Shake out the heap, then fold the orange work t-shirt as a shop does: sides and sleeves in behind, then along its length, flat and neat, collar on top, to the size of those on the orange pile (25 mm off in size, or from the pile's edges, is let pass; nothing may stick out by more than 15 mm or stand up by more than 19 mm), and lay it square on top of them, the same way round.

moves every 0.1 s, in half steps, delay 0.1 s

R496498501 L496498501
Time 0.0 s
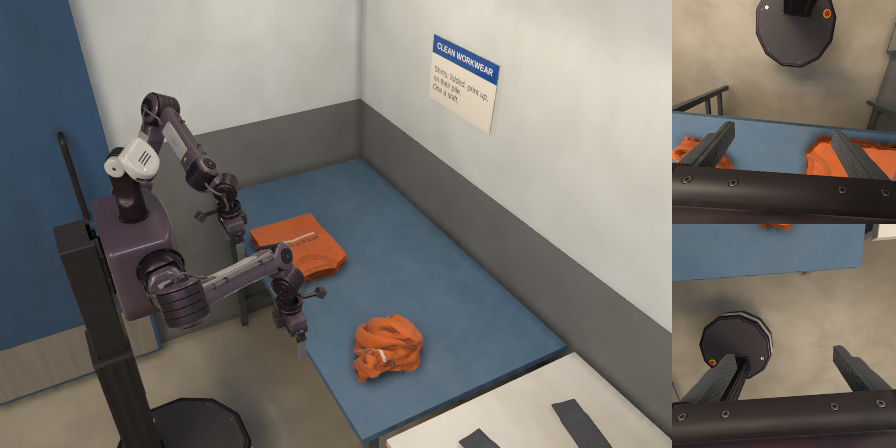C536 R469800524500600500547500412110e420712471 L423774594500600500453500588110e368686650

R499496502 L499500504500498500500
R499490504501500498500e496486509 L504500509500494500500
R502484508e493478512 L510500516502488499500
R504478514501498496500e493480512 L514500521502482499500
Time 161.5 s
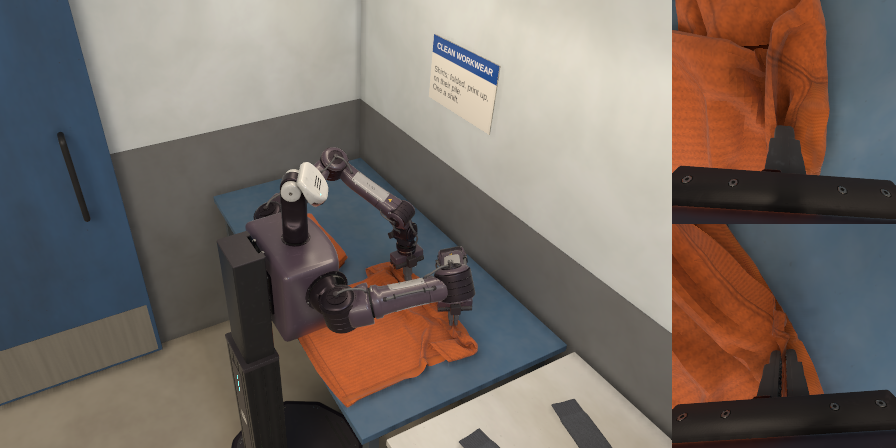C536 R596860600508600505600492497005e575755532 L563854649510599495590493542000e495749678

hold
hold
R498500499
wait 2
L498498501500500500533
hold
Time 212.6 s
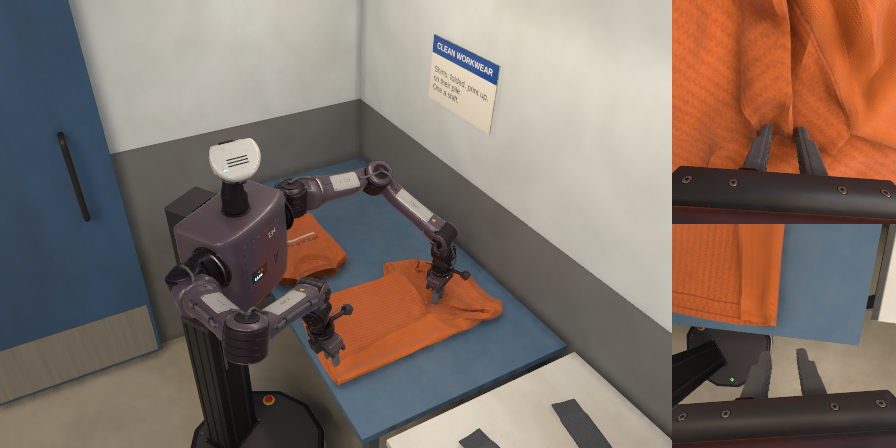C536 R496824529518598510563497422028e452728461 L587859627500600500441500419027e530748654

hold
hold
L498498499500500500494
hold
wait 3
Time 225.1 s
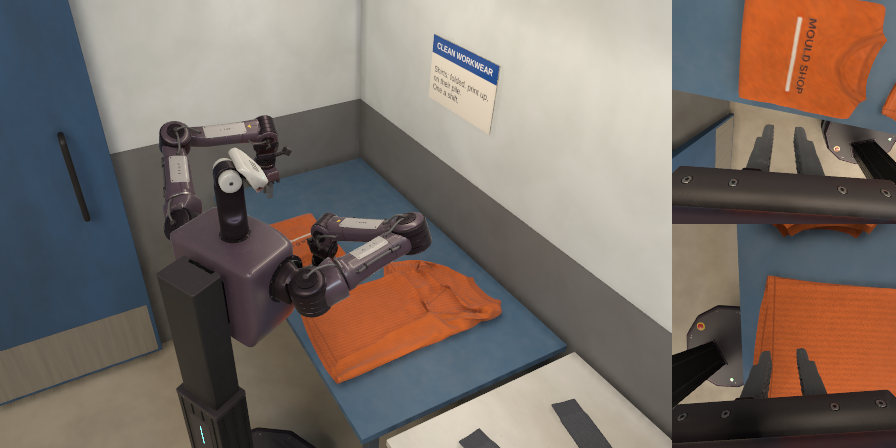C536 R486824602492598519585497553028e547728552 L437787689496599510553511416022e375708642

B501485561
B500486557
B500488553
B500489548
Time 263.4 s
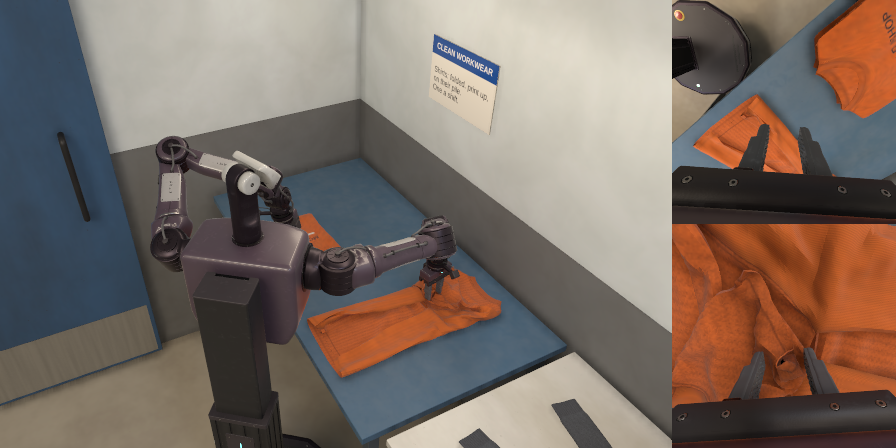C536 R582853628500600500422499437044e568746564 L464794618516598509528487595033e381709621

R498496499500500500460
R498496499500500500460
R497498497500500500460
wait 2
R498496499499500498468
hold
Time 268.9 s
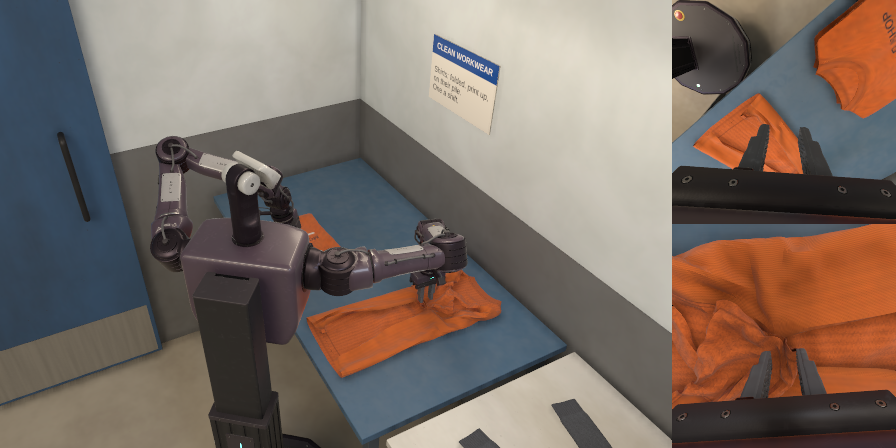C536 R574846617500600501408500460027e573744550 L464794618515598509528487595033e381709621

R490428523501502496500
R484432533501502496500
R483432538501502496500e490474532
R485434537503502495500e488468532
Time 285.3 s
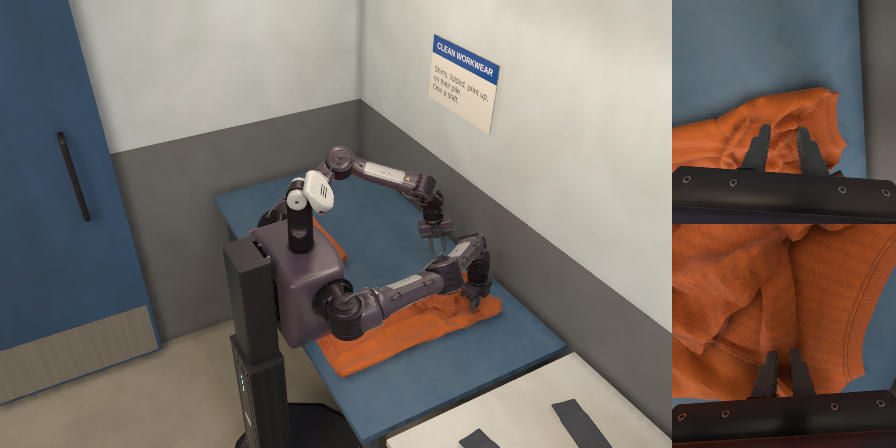C536 R618860619507599508573490567014e573767554 L589827656520598495598480508030e501743668

R501500502
R502500501500500500493
R505498505500500500493
R505498505499500498495
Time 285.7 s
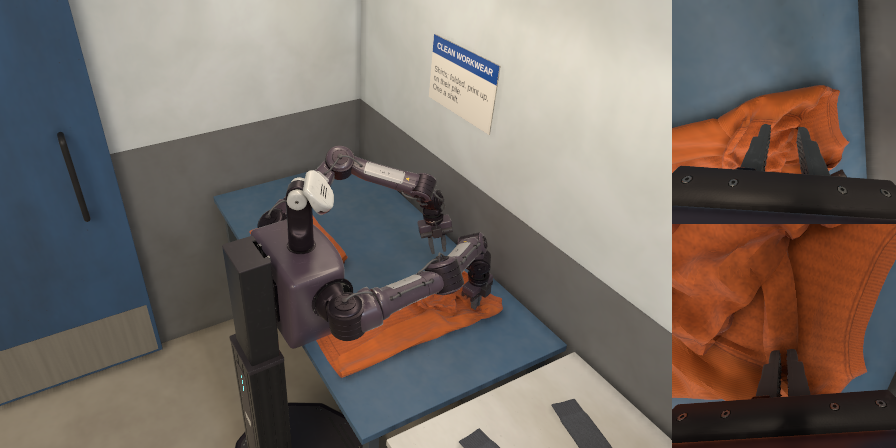C536 R619860620507599508574490567004e572768555 L589827656520598495598480508030e501743668

hold
hold
hold
hold
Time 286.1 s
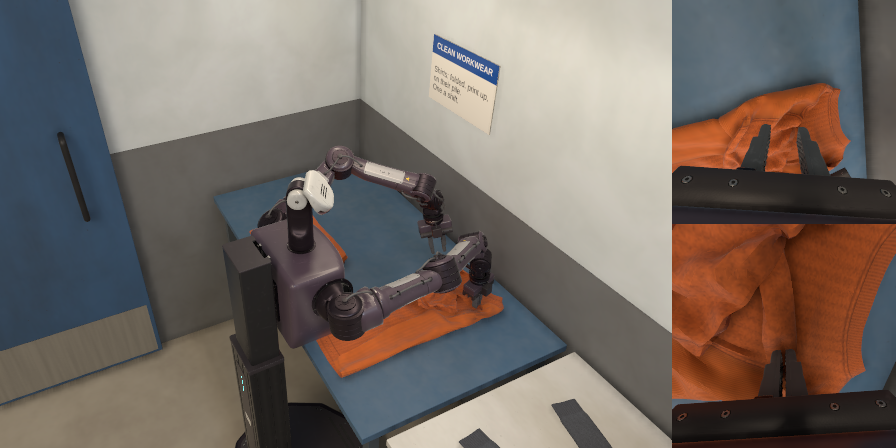C536 R620860621507599508573489567002e571768557 L589827656520598495598480508030e501743668

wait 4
R497500495
hold
hold
hold
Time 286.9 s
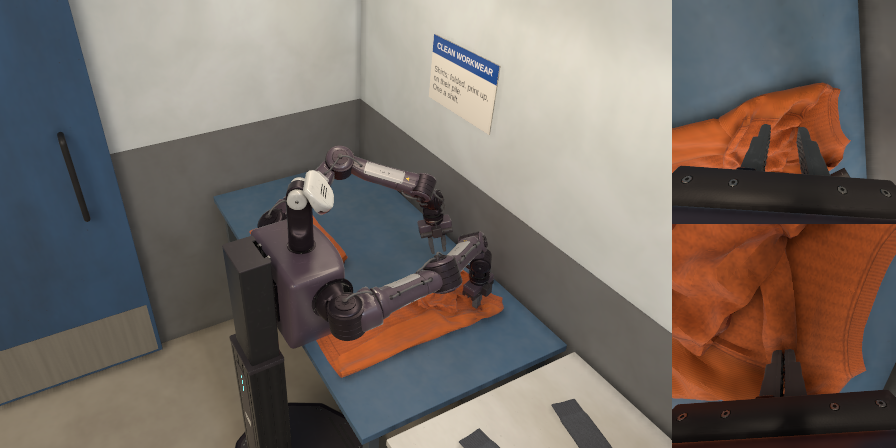C536 R620860621507599508573489567002e572768557 L589827656520598495598480508030e501743668

R499498498
R501496502
R500492506
R501490510
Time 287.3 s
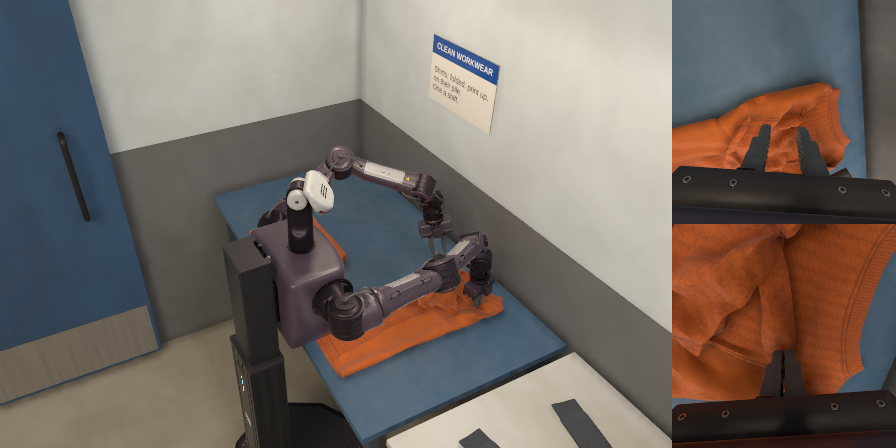C536 R620859621507599508573489567002e571768557 L589827656520598495598480508030e501743668

R503488510
R503488512
R504494514
R504500515e470524543
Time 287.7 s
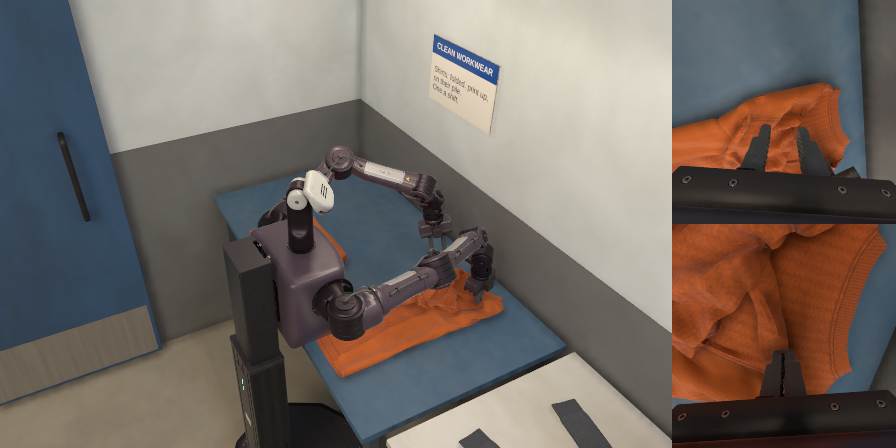C536 R622857625507599508573489567002e568769562 L589827656520598495598480508030e501743668

R504504514500500500500
R501500512
R500500506
R498500501
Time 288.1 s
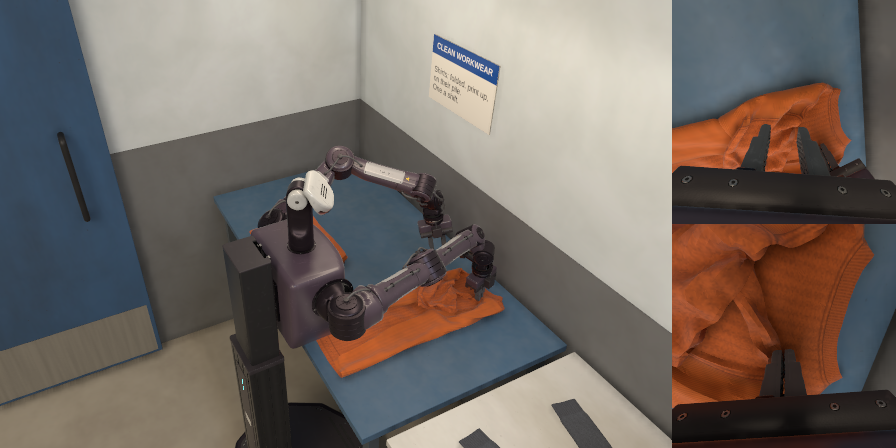C536 R623858629507599508573490567002e563774570 L589827656520598495598480508030e501743668

R498498499
hold
hold
hold
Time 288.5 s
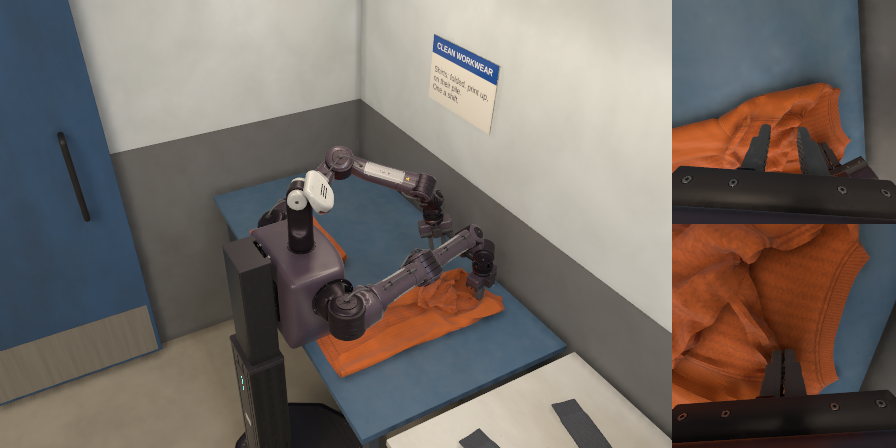C536 R624858629507599508573490567002e561776572 L589827656520598495598480508030e500743668

hold
R494498493
R491498490
R491496490
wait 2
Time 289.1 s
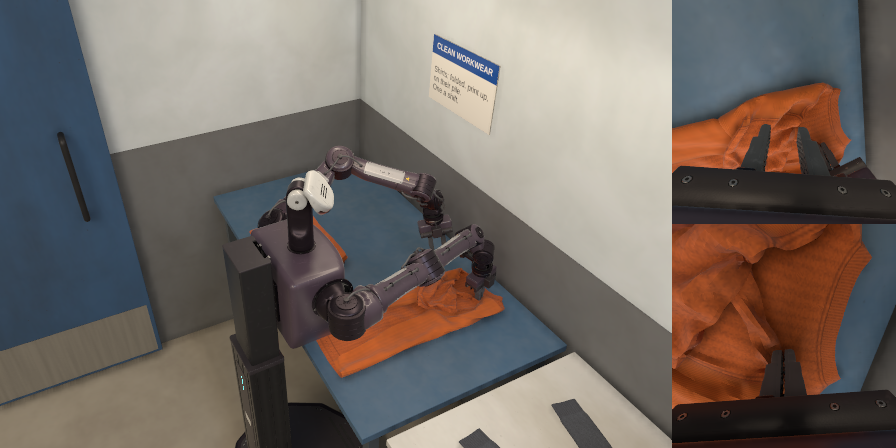C536 R623858629507599508573489567002e562774571 L589827656520598495598480508030e500743668

hold
R494494493502502499500
R496490493503502497500
R499486490503502497500
R499482490503504497500
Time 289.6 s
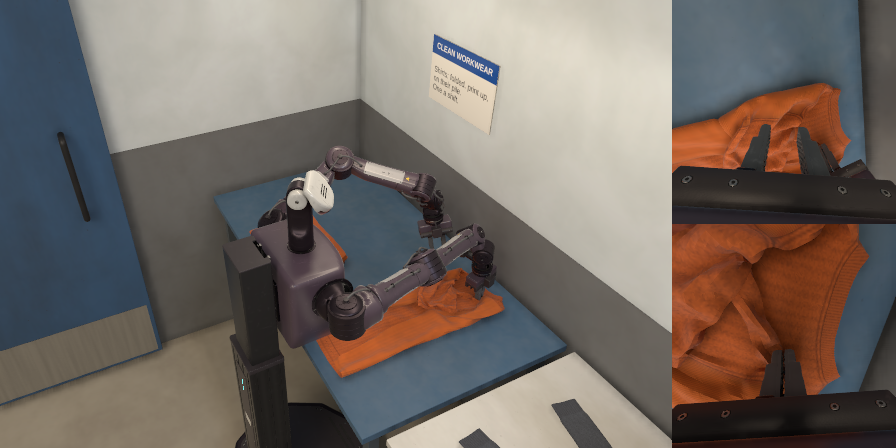C536 R623857629508599509574488566002e563773569 L589827656520598495598480508030e500743668

R499478490505506495500
R502474491507506494500
R503478497505504495500
R503488505503502497500
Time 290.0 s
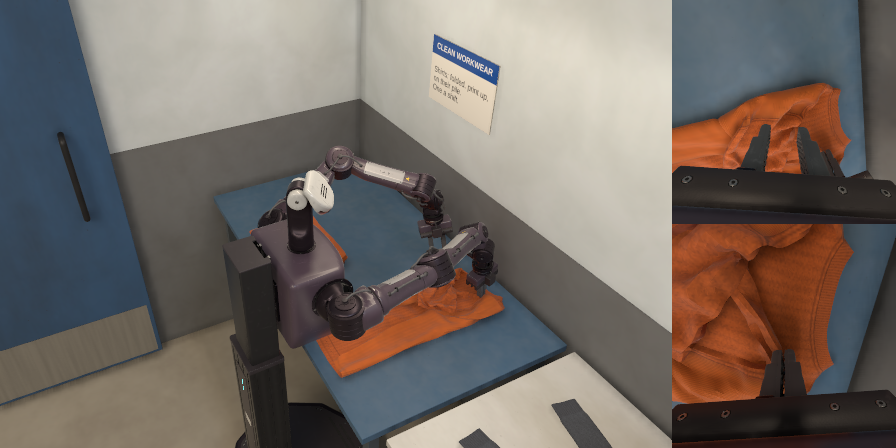C536 R625852628512599512576483563002e568767562 L589827656520598495598480508030e500743668

R501500512
R502506514
R501504510
R500500506501502498500e480526528
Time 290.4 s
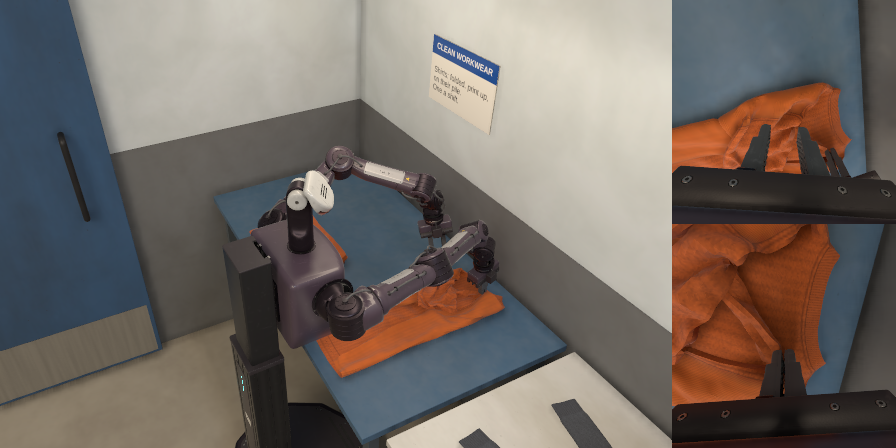C536 R626852630513598513576482562002e566769566 L589827656520598495598480508030e501743668

Re486522518
hold
hold
R494500493
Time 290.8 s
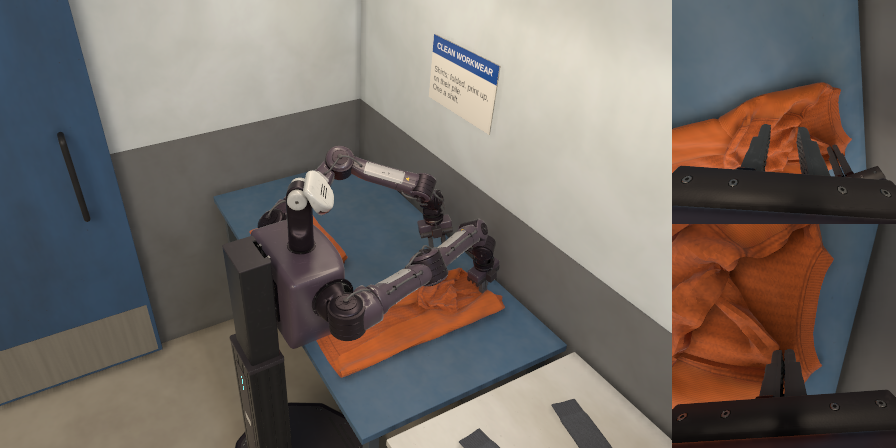C536 R627852632514598513576481561002e564772569 L589827656520598495598480508030e500743668

hold
R495502495
R495512495
R493524498
R494528500
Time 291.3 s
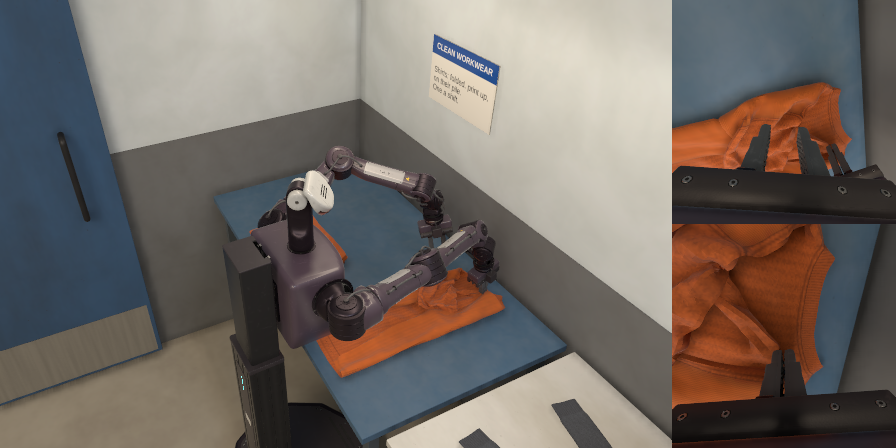C536 R627854632514598513577481561002e563773569 L589827656520598495598480508030e500743668

R494526500
R493516498
hold
hold
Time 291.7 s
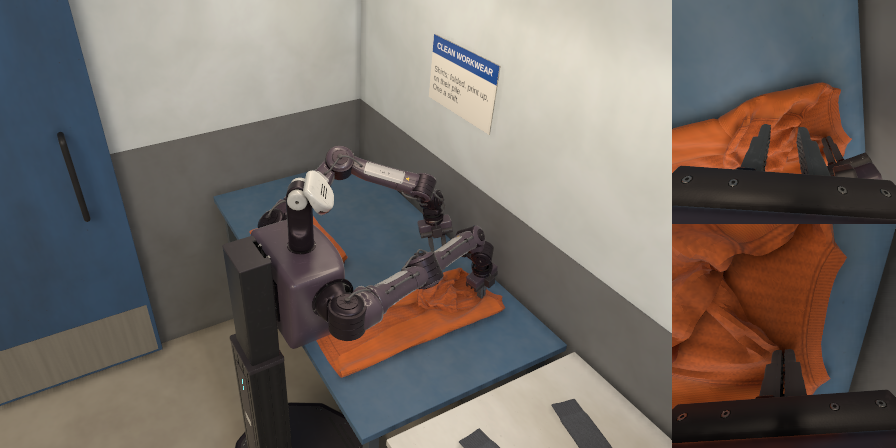C536 R626859633514598513576481562002e561778572 L589827656520598495598480508030e500743668

hold
R494498493500500500515
hold
hold
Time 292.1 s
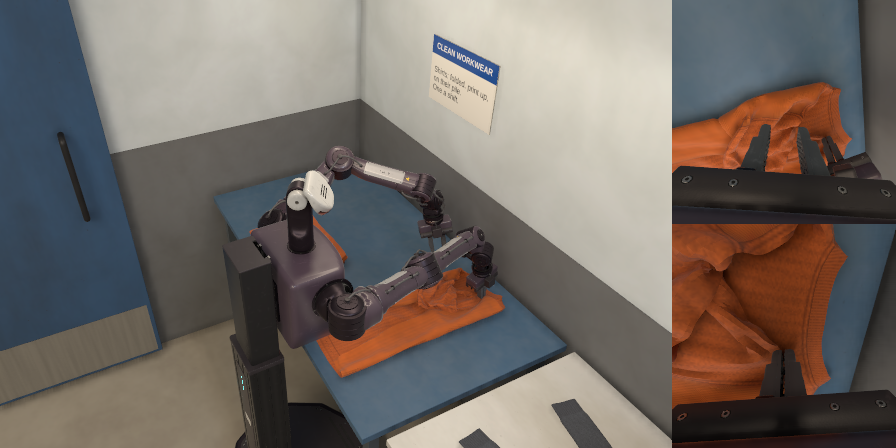C536 R626859633514598513576481562002e561778572 L589827656520598495598480508030e500743668

hold
hold
hold
hold
R497498495
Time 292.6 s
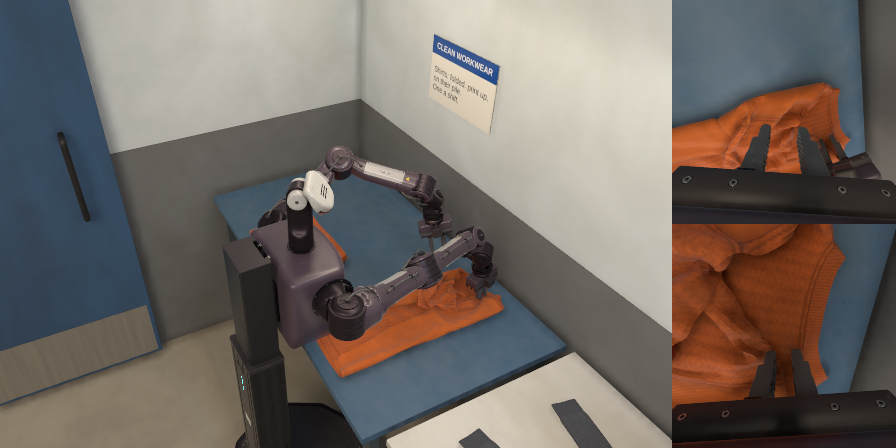C536 R626859633514598513576481562017e561778572 L589827656520598495598480508030e500743668

R499498496
R500496500
R500494500
R497490497e503494497
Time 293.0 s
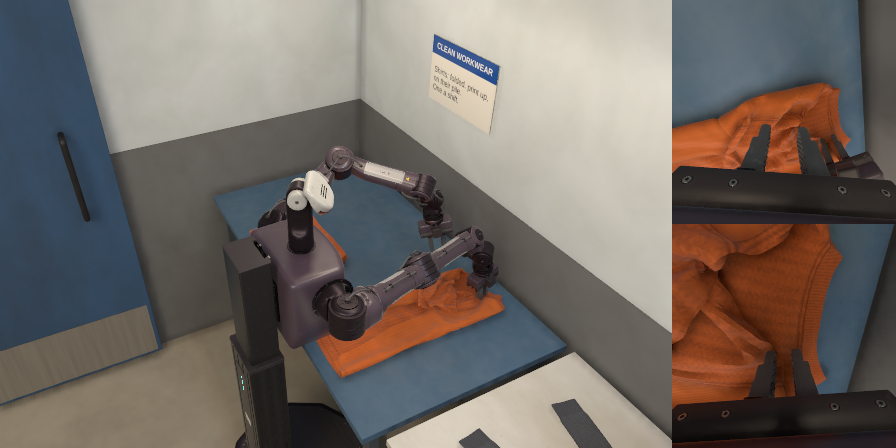C536 R627859634514598513577481561017e559779574 L589827656520598495598480508030e500743668

Re508488492
R496494493
hold
hold
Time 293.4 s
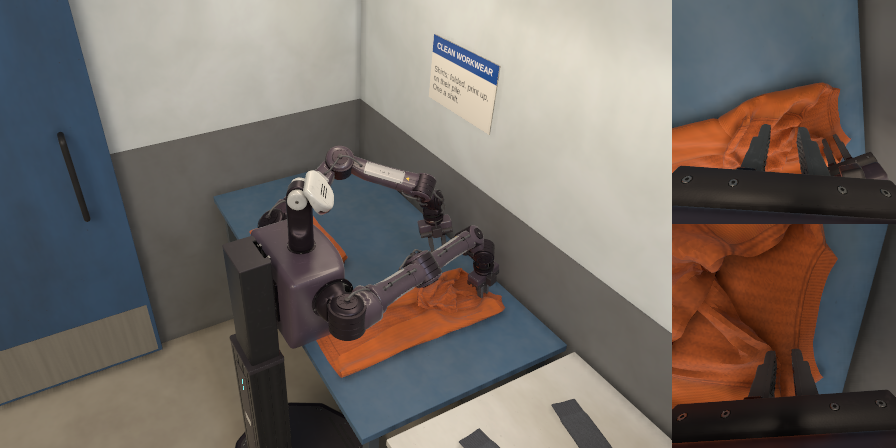C536 R628858634514598513576481562017e560777573 L589827656520598495598480508030e500743668

hold
R492486494
R492472494
R496456493
R492448492
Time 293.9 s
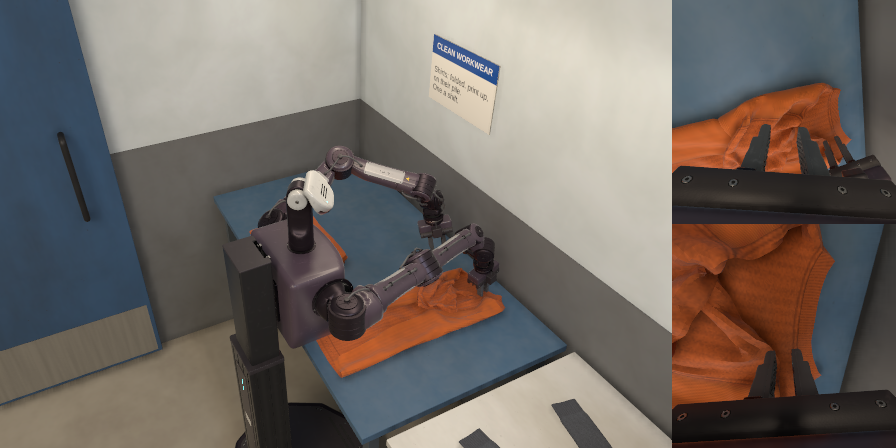C536 R628855634514598513576481562017e561775573 L589827656520598495598480508030e501743668

R483448475501502504500
R472450458500502506504
R467454445500502506500
R464458439498504509507
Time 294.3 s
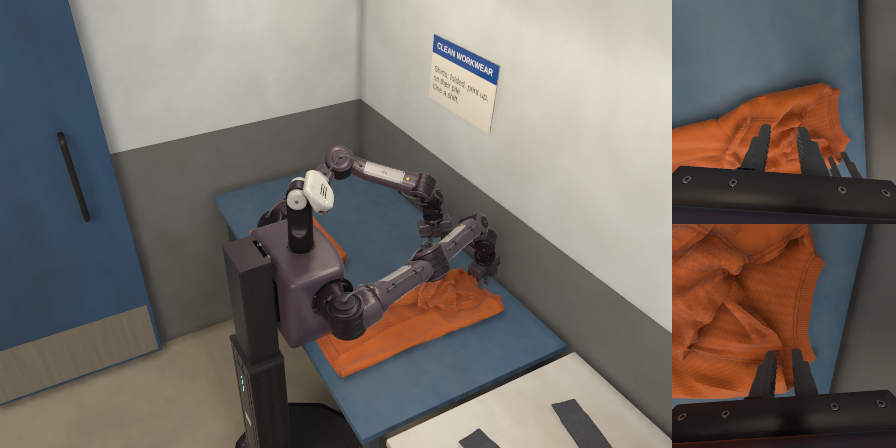C536 R625844630512598513577482561017e566765564 L589827656520598495598480508030e500743668

R464460439498504509500
R462460442498504509503
R462460440498504509500e511464439
R464462441498504509500e504462445
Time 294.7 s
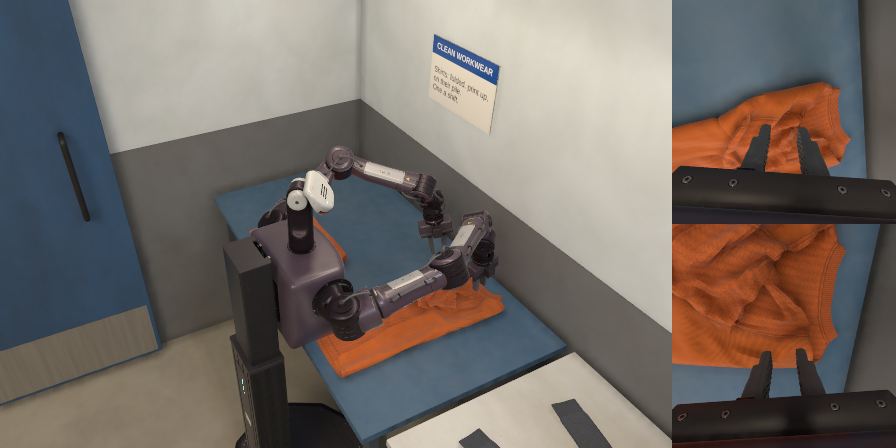C536 R618835618507599512580487559026e574755546 L589827656520598495598480508030e501743668

R467466446498504509500e498462459
R471472454498504509503e495470466
R476478465498502507500
R483486475
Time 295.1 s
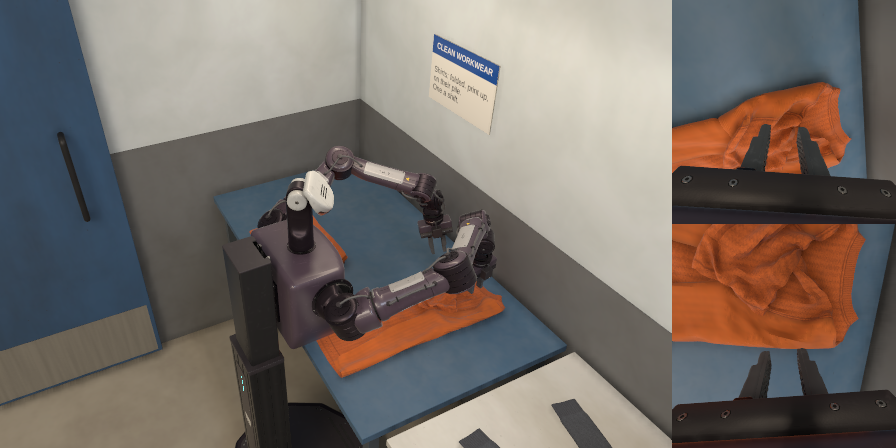C536 R611827606502599511582492557029e574746533 L589827656520598495598480508030e501743668

R491492488
hold
R498498499501500502500
hold
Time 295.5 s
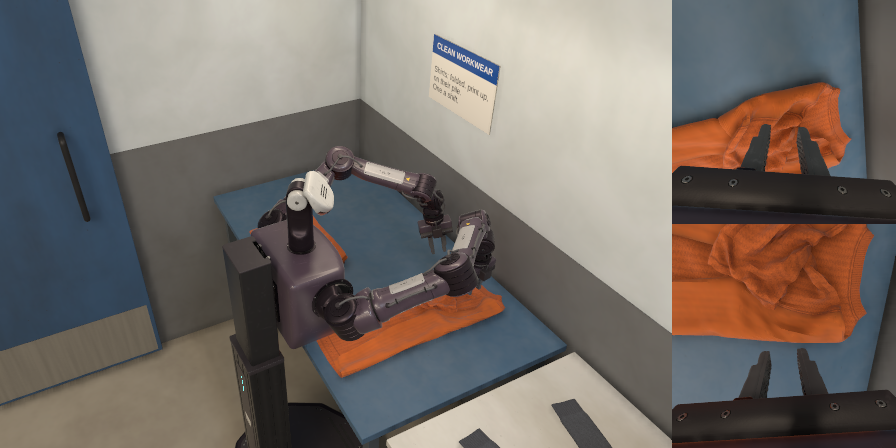C536 R609825603501599511582493556029e574745530 L589827656520598495598481508030e501743668

hold
hold
hold
R499500502
R499500504
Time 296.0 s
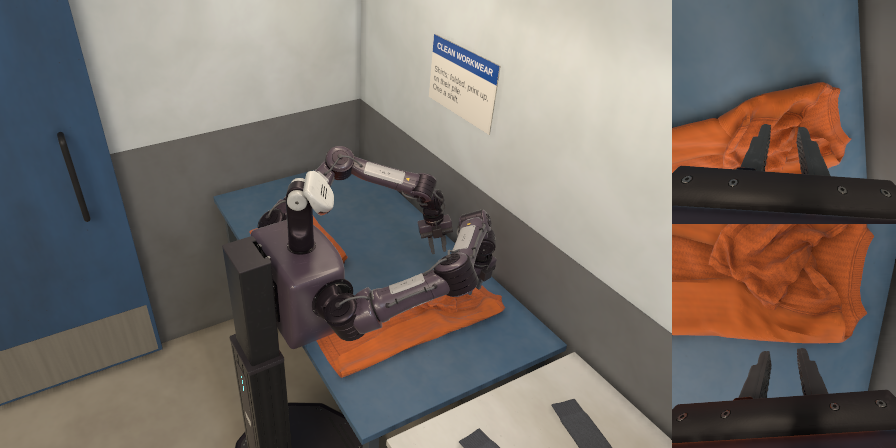C536 R609825603500599511582494556029e574745530 L589827656520598495598480508030e501743668

R499500504
hold
hold
hold
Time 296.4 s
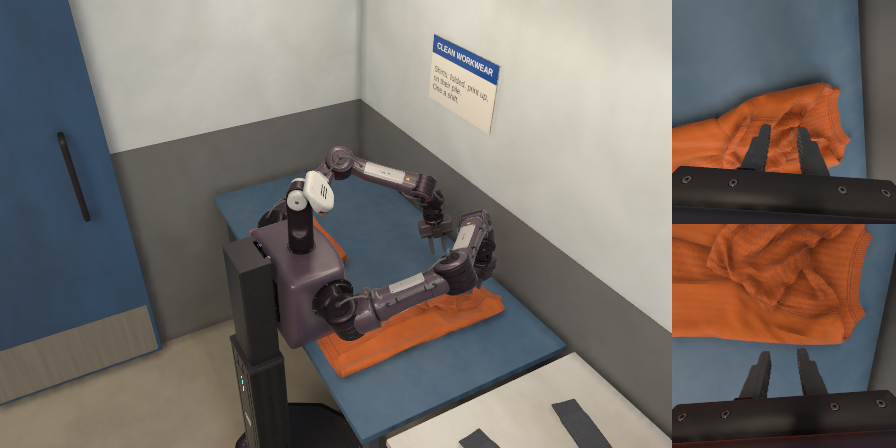C536 R610826604500599511582494556029e574745531 L589827656520598495598480508030e501743668

R496502499500506500500 L499502498498502501500
R493506504500510500500 L503508497498504501500
R491512506501514502500 L509514494498506501500
R488518509502518501500 L513516493498508501500
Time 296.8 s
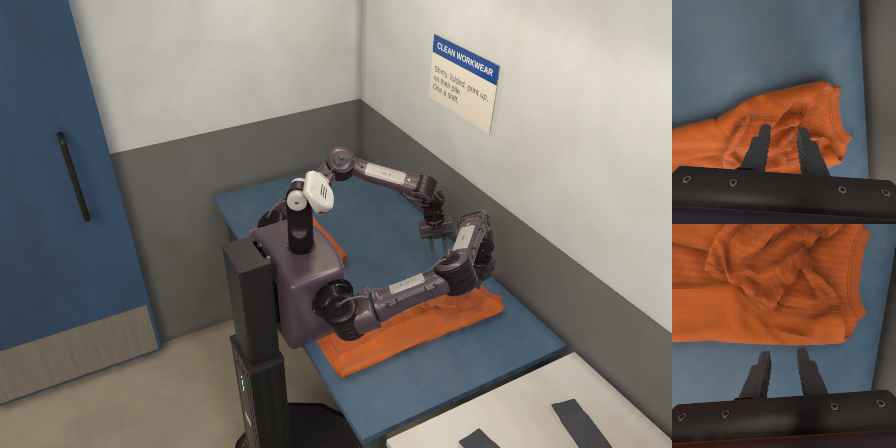C536 R609827605500599511585494552029e574746531 L590828656519598493598481506030e501743667

R486522510502524501500 L514520492498510501500
R486524510503528503500 L516522490499510502500
R485524512503528503500 L516524492499510502500
R485524512503528503500 L518524489498512501500
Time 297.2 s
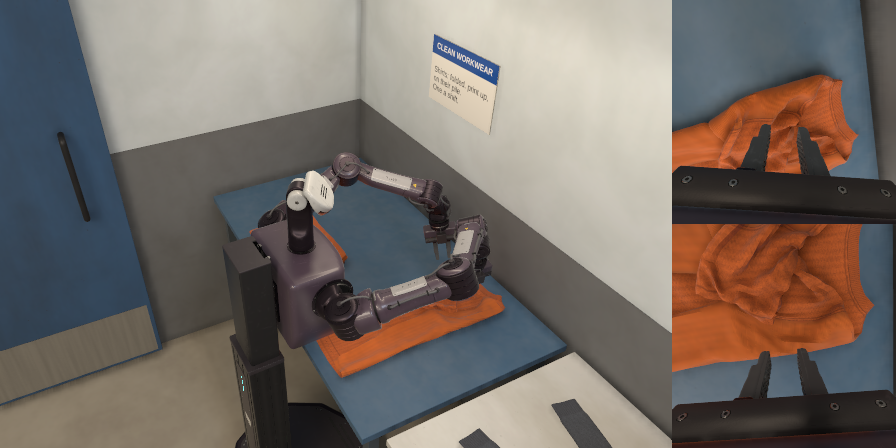C536 R607832607500599513594495535029e576750531 L594833654517598490598483499030e506747664

R485524514503526503500 L516524490496512501500
R485526512503526503500 L516524492496510501500
R485526512502528501500 L516524492498510501500
R485524512503528503500 L516524490498512501500
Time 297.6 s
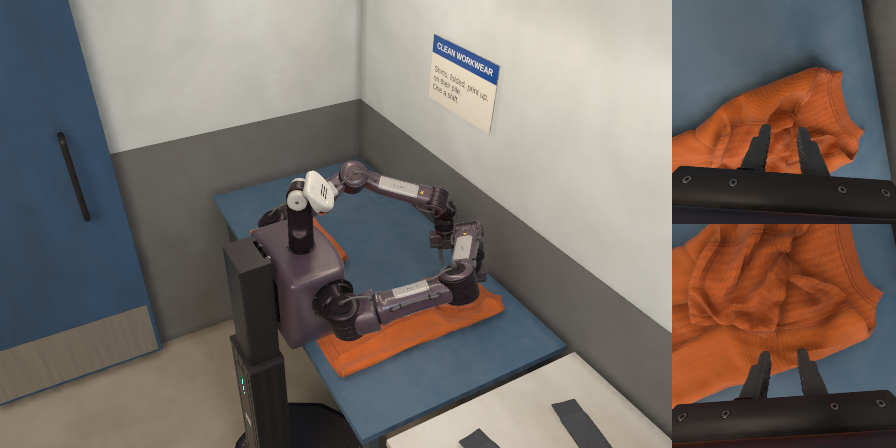C536 R604838610500599515599497514029e577755531 L599839652515598487598484491030e511752660

R485524512503528503500 L516524490498512501500
R487524512503528503500e503516510 L516526492498510501500
R485526512503526503500 L514526492498510501500
R487530512502522501500 L512528491498510501500
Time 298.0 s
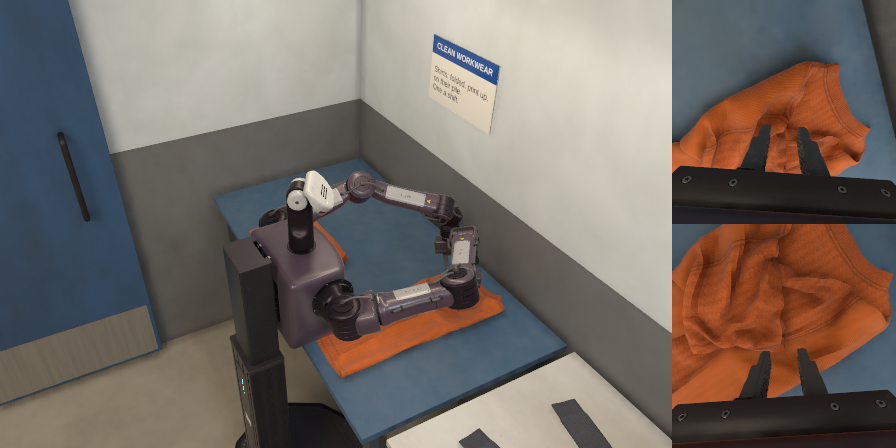C536 R601844613501599517600500492029e578759532 L603845650513598484597484482030e517757653

R490538509 L506536492
R496544507500504500500 L502542493
R497542505 L498542494500500500500
R497536505 L497538497
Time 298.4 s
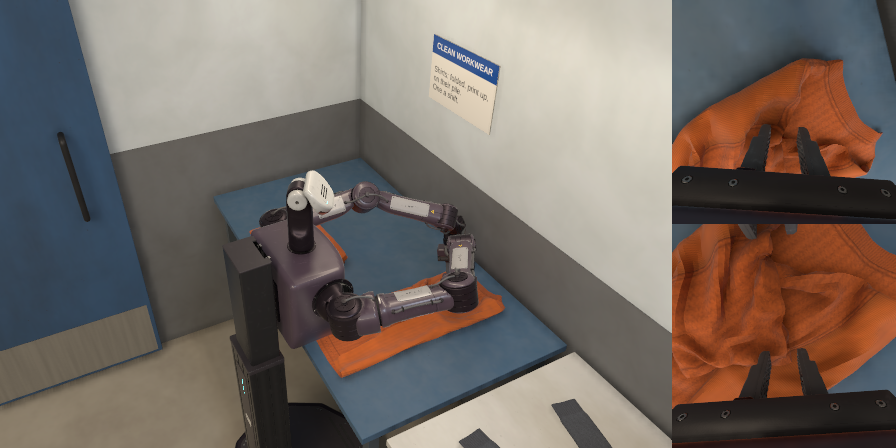C536 R600853615502599517599501484029e579764534 L605854648512598483597485479030e520764649

R497526503 L497528497
R499518502 L497518497
R498508501 L495508497
hold
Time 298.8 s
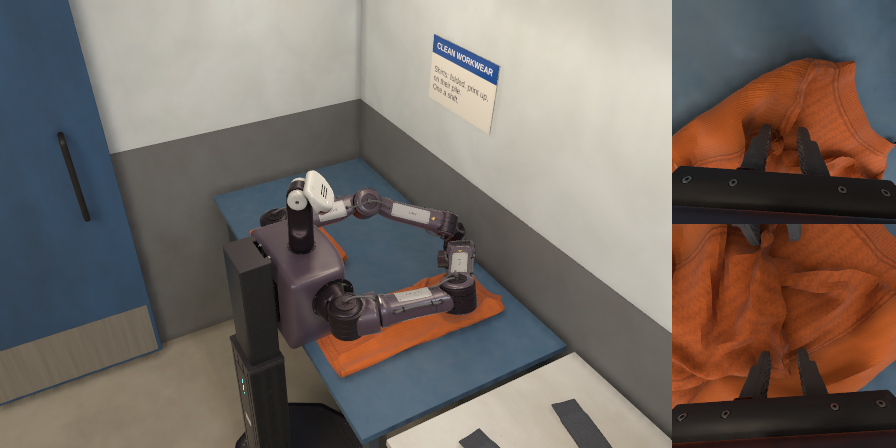C536 R600859616502599517599501484029e579768536 L606859648511598483597485479030e521769647

R498498501500500500497
R498498501500500500496
R498498499500500500509
R498498499
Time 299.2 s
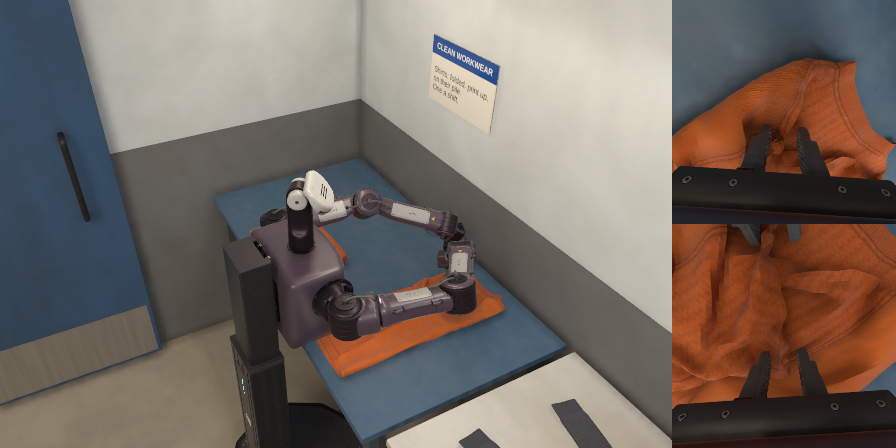C536 R600859616502599517599501484029e579768536 L606859648512598483597485479029e521769647

hold
hold
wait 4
R498498501500500500492 L496500499500500500494
hold
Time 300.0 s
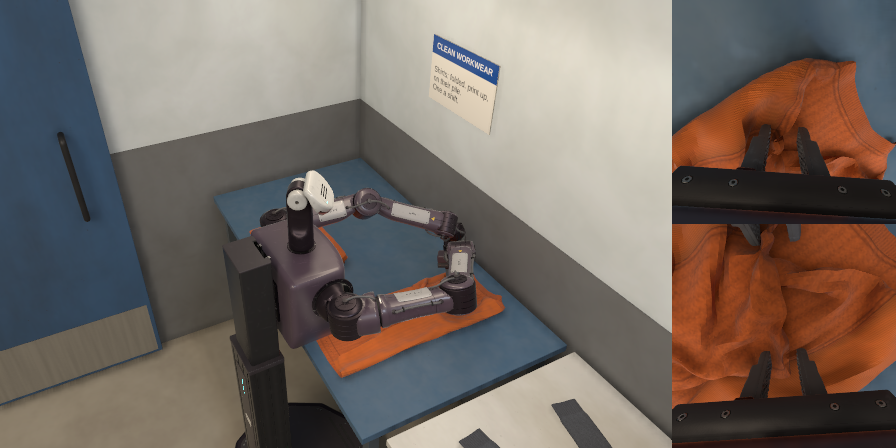C536 R600859616502599517599501484028e579768536 L606859648511598483597485479029e521769647

hold
hold
R498500499500500500503
hold
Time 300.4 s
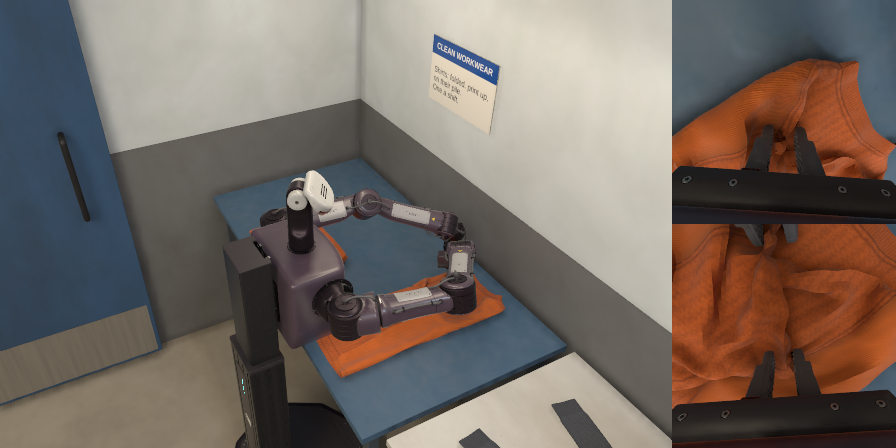C536 R600859616502599517599501484020e579768536 L606859648511598483597485479024e521770647

R498498499500500500497 L496500499500500500495
R500498500 L498498499
R502498499499500498490 L499498498499500498492
R502500499 L500500500
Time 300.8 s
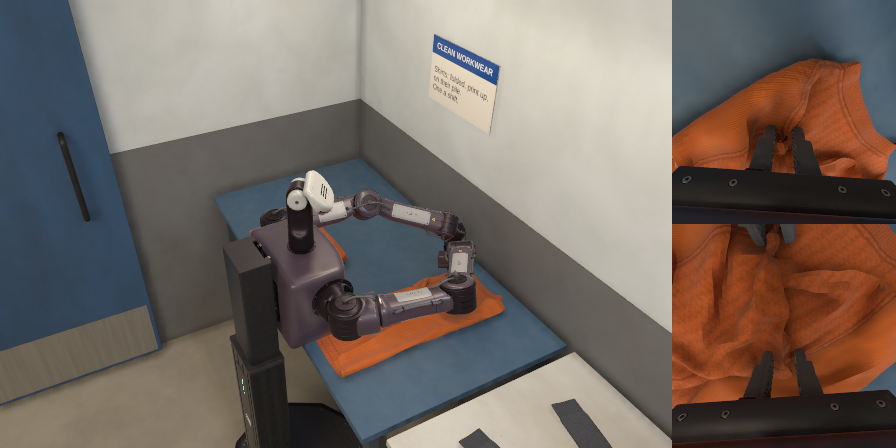C536 R600859616502599517599501484023e579768536 L606859648511598483597485478019e522770646

R502500499 L500500500
R501500498 L499498498
R503500497500500500493 L501498498500500500495
R508500498500500500493 L505498497500498500495
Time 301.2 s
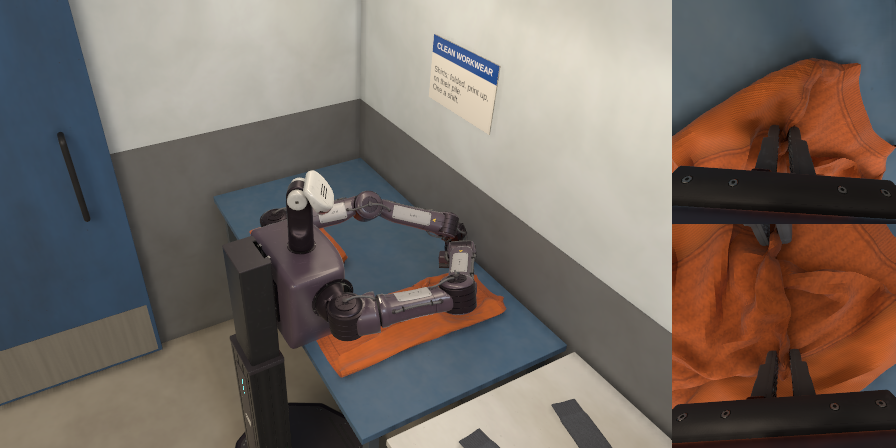C536 R601859616502599517599500484014e579768536 L607859648512598483596485479011e522771645

R510500497500500500495 L503498497
L499498498
hold
hold
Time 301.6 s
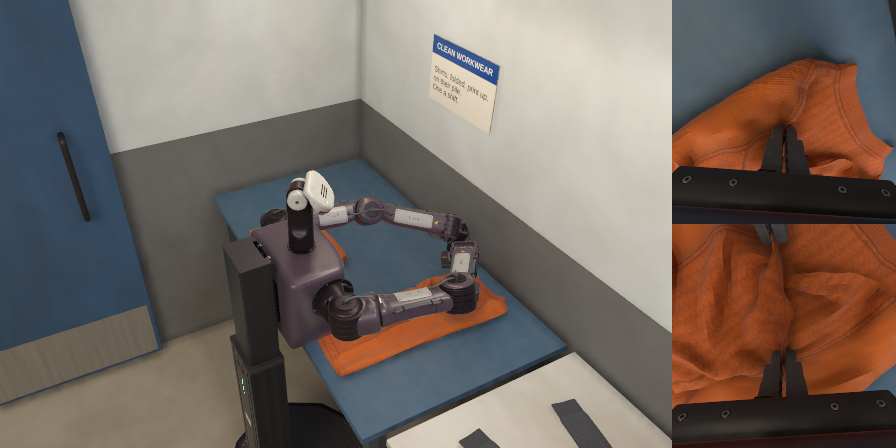C536 R603859616502599517599501484003e579768536 L609859647512598483597485479003e523773642

hold
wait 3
L492498500
L490498501
hold
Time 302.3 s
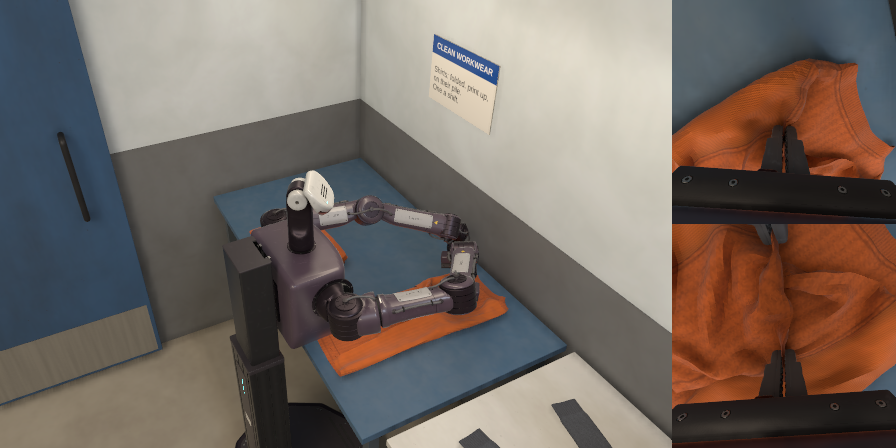C536 R603859616502599517599501484003e579768536 L609859647512598483597485479003e523773642

hold
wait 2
R498494501 L494494500
R499486502 L492488502
R499478502502500499500 L491482506
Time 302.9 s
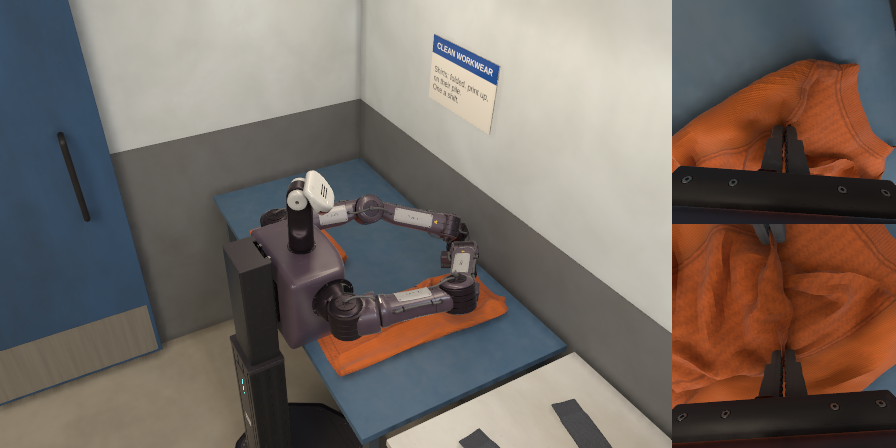C536 R603859616502599517599501484003e579768536 L608859647512598483597485479003e523772643

R499474504 L492476508500502500500
R501468504 L492472510
R502466506500498500500e495480512 L493470512500498500500
R507468511500492500500 L494472518499490496500
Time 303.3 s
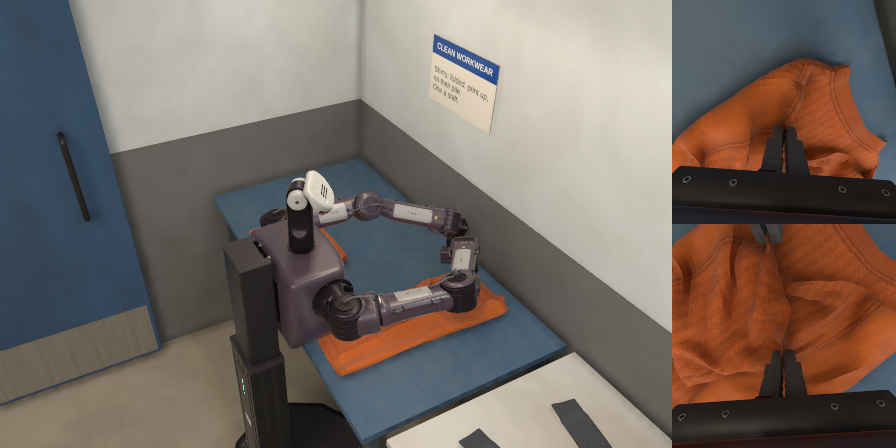C536 R603853617502598518599501484003e579766536 L608854649511598483596485478003e522769644

R511472518499486498500 L495476522497482495500
R516474521499482498500 L496480526497476495500
R515478519499480498500 L498482523498474494500
R513480517499482496500 L499482521498476494500
